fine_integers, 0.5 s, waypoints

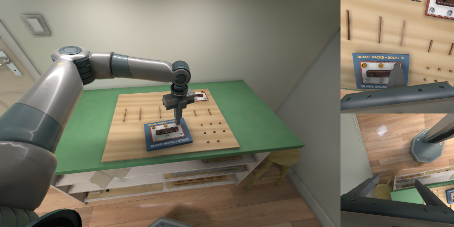R 346 -493 319, 0 0 -100, 0 100 0, 128. L 574 77 53, 1 0 -100, 58 -82 0, 0. Base. Head 12 44. Camera 131 16 545, 70 16 -70, 22 -98 0
34553,-49314,31852,-2,-31412,-37,12800,57430,7746,5275,29922,9507,88,0,0,0,0,2173,7728

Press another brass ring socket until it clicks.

34813,-49299,31812,-2,-31385,-31,12800,55950,8286,6620,29946,9519,4,0,-6,2,-4,2173,7728
